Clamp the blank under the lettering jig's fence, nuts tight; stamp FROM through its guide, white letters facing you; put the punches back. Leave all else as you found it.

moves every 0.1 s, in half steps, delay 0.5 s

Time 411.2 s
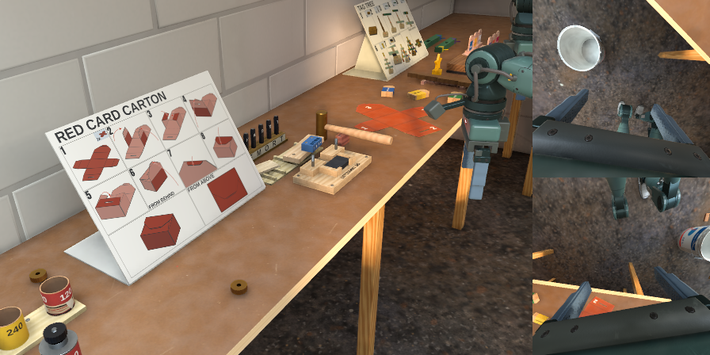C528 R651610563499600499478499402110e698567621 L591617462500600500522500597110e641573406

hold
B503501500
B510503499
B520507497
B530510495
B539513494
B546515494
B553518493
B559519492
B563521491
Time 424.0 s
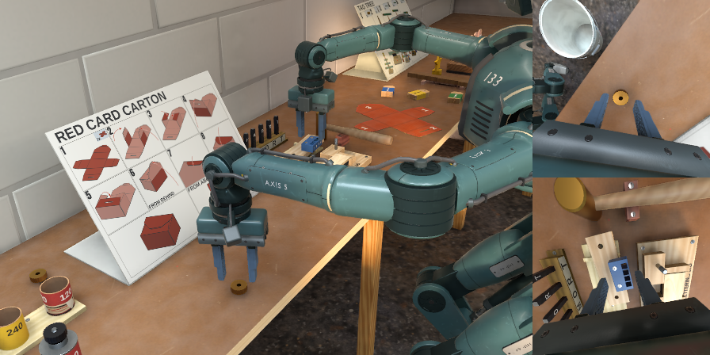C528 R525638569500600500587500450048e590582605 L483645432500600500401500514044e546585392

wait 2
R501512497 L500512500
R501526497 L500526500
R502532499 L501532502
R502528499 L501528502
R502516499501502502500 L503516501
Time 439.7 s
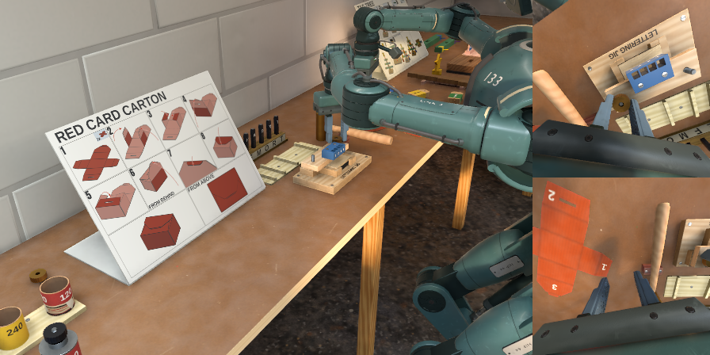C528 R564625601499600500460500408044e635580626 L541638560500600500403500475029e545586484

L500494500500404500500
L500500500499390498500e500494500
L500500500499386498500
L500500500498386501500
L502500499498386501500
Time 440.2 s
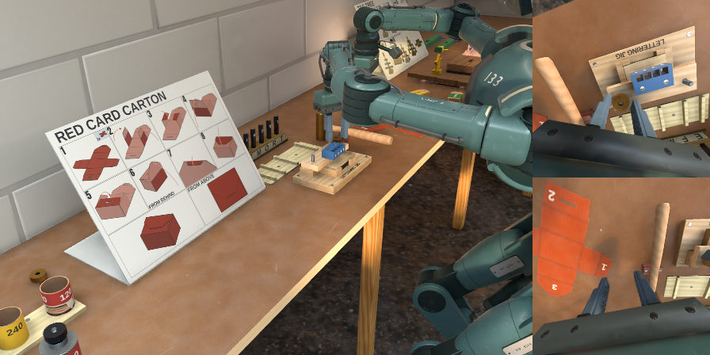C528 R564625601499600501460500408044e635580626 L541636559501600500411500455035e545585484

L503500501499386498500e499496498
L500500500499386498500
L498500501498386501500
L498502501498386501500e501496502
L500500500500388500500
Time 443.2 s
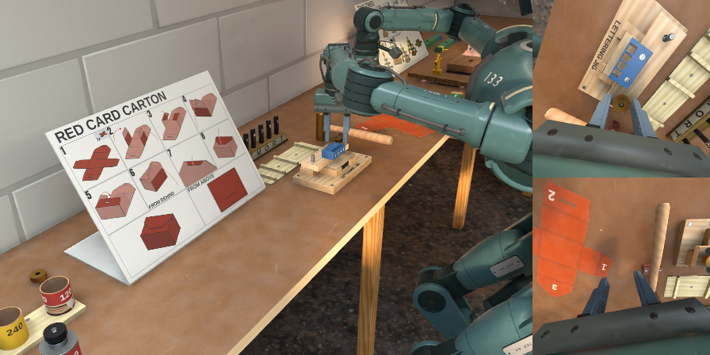C528 R564625601499600501460500408044e635580626 L541638559500600500404500528035e545580484

L503502501500614500500
L503502501500614500500e500504500
L504502498502614499500
L504502498502614499500
L504502498502614499500e497504497
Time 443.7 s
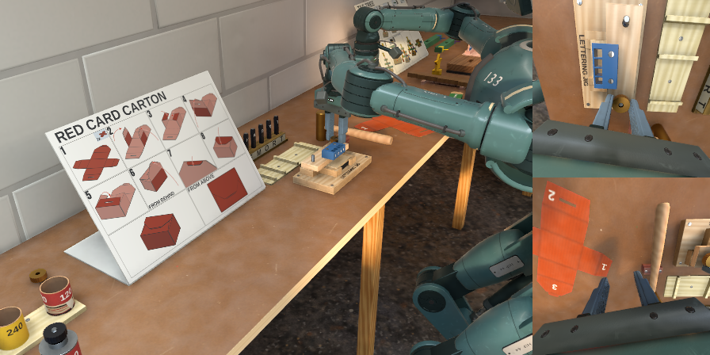C528 R564625601499600501460500408044e635580626 L541638559500600501438499578029e545580484

L504502498500612500500
L504502498500612500500
L503502497502614499500
L503502497502614499500e497502497
L502502495499614498500
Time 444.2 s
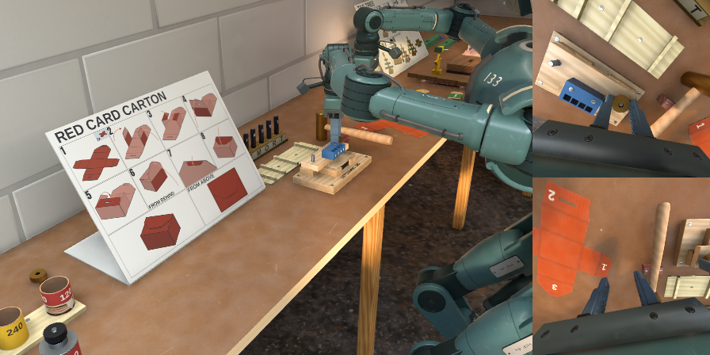C528 R564625601499600500460500408044e635580626 L541638560500600501535499594029e545582484

L502502495499612498500
L502502495500612500500
L500502496500612500500e499502498
L500502496498612501500
L500502496498612501500
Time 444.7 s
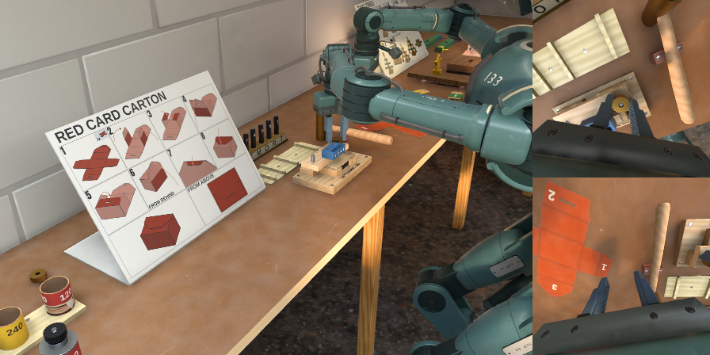C528 R564625601499600500460500408044e635580626 L541638560500600502598499518029e544583484

L498502496500612500500
L498502496500612500500e501502502
L498502496501614502500
L498502496501614502500
L497502497503612501500e497498499
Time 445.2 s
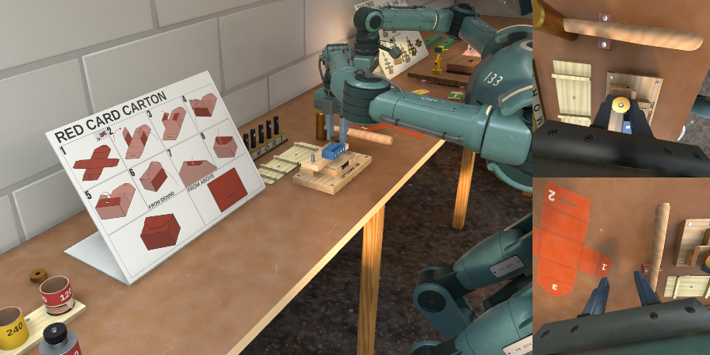C528 R564625601499600500460500408044e635580626 L542638560501600501566500425028e544584484

L497502499503614501500
L497502499503612501500
L497502499502614499500
L498502501502606499500
L498502501502568499500e499496498
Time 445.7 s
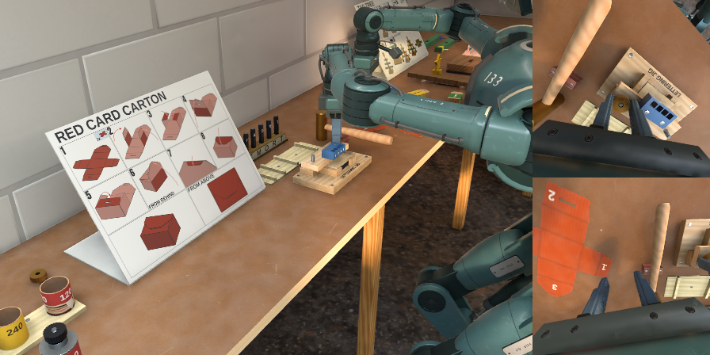C528 R564625601499600500460500408044e635580626 L542638560501600500470500405028e545586485

hold
hold
hold
L500500500502490499510
L500498500502480499506
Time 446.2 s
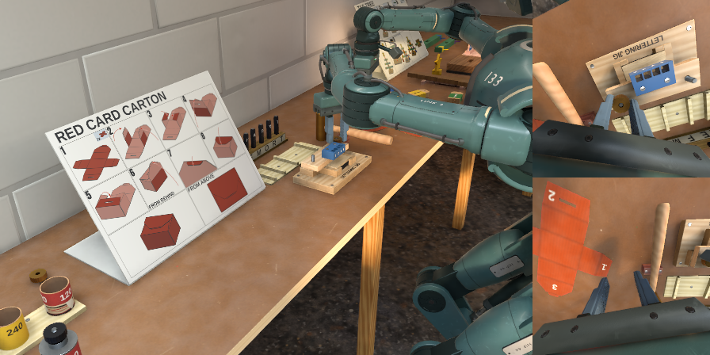C528 R564625601499600501460500408044e635580626 L541638559500600499404500471028e545586485

L500488500500468500500
L500480500500458500500
L501482502500430500500
L500492500499404498500
L500500500499390498500e500494500
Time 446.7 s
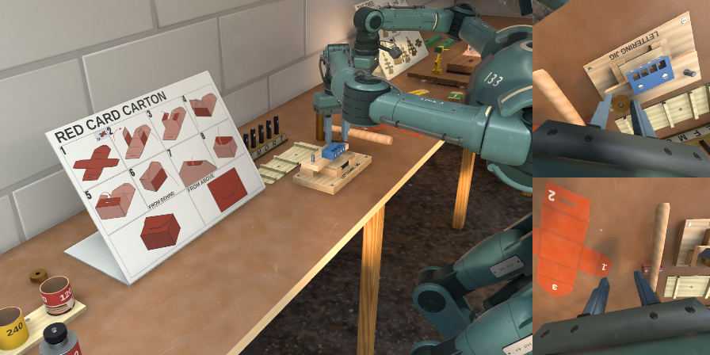C528 R564625601499600501460500408044e635580626 L541638559500600500404500471038e545585484

L500502500500386500500
L500500500498386501500
L500500500497386499500
L500500500499386498500e499492498
L500500500500386500500
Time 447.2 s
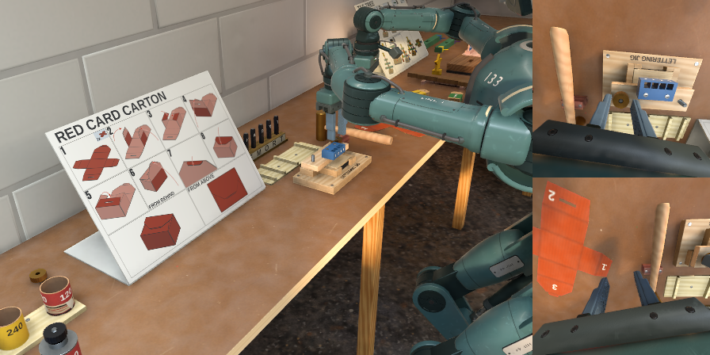C528 R564625601499600501460500408044e635580626 L541635559501600500438501422034e545584484

L500500500498386501500
L500500500497386499500
L500500500499386498500e498496496
L500500500500388500500
L500500500498386501500
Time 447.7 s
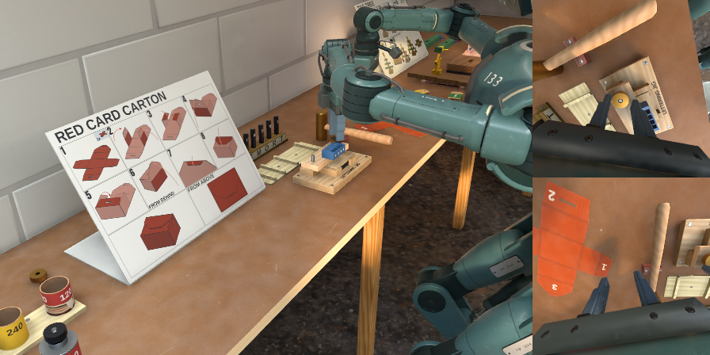C528 R564625601499600501460500408044e635580626 L541635560502600501536500407034e545583484

L500500500498386501500e502494504
L500500500500386500500
L500498500500388500500
L500500500499386498500e501492497
L500500500499386498500
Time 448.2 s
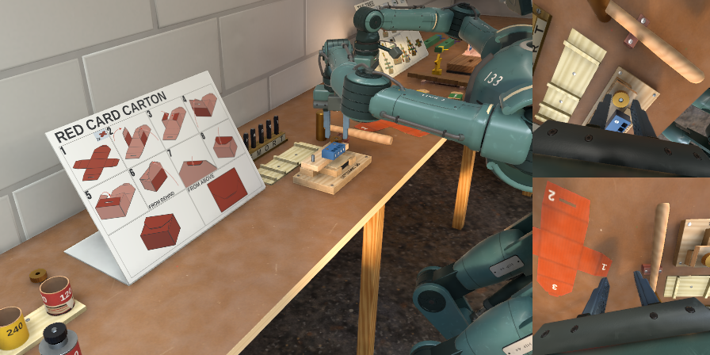C528 R564625601499600501460500408044e635580626 L541635559501600501598499483034e544582484

L500500500500386500500
L500500500500386500500e501492502
L498500501499386498500
L500500500499388498500
L502500499497388499500e504492505
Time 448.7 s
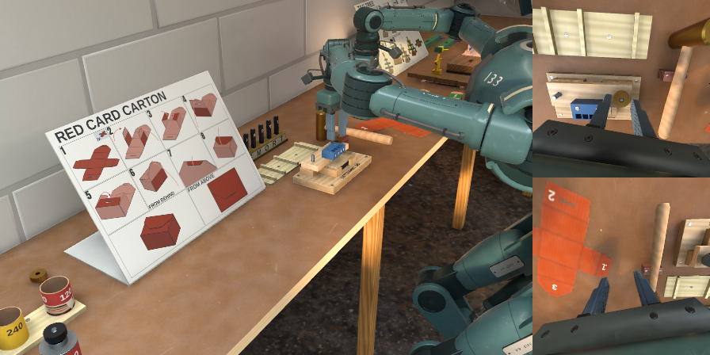C528 R564625601499600501460500408044e635580626 L541635559500600501565499576034e544581484

L500500500498386501500
L500500500500386500500
L500502500500390500500e502492499
L500512500500416500500
L501520502500446500500
